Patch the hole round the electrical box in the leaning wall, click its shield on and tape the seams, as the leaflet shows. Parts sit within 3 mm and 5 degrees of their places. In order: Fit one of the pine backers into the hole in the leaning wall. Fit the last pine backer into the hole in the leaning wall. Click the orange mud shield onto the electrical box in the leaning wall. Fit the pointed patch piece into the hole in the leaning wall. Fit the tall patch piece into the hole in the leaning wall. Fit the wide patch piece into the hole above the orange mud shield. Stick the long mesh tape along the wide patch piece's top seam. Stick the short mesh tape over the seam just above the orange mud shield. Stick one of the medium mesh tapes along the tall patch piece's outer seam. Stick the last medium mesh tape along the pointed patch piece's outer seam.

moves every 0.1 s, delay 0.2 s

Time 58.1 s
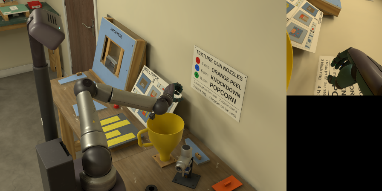C533 R551752636575548546471461587025t515527624i521567625m504567625r487568622l473570609e440706581

R549499468513515531500
R549498468512517531500
R549499468511518530500
R549499467510520530500e542479483
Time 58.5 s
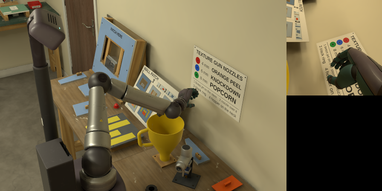C533 R566753625562566543503443582025t515527624i521567625m504567625r487568622l473570609e457697578

R548501466509521529500e539482483
R546504465508523528500e535485483
R543507465507524527500e533486482
R540511464506526525500e531488483
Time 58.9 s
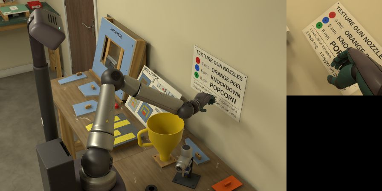C533 R583755614545581538545443569025t515527624i521567625m504567625r487568622l473570609e470690573

R537515462506527524500e529490483
R533520460506529522500e527493485
R529524459505530521500e526495485
R525529459505532519500
